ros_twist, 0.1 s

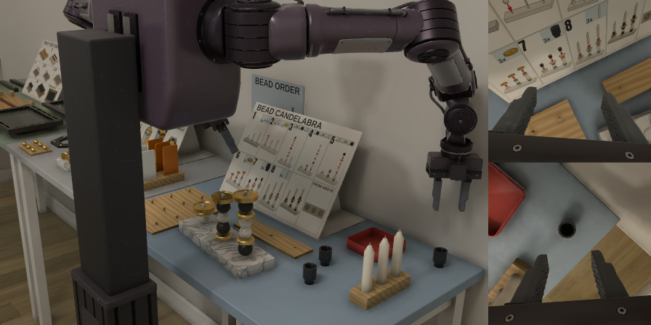R 571 -327 160, 0 0 -100, 71 -71 0, 46. L 392 246 198, 38 -23 -90, -51 -86 0, 70. Base. Camera -571 -981 709, 60 73 -34, 77 -63 0

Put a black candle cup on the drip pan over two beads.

right_twist: {linear: {x: 0.008, y: 0.013, z: -0.160}, angular: {x: 0.00, y: 0.00, z: 0.00}}
right_gripper: {position: 0.046}
left_twist: {linear: {x: 0.006, y: 0.000, z: -0.002}, angular: {x: 0.00, y: 0.00, z: 0.00}}
left_gripper: {position: 0.070}
cmd_vel: {linear: {x: 0.000, y: 0.000}, angular: {z: 0.00}}
